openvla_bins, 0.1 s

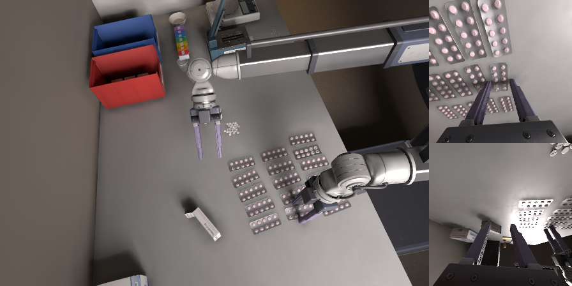R -12 32 809, 10 97 24, 99 -9 -8, 44. L 233 185 761, -18 54 83, 19 84 -51, 42. Camera 790, -12 -49 -86

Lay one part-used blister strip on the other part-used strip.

128 128 128 128 128 128 140 127 128 128 129 130 126 134
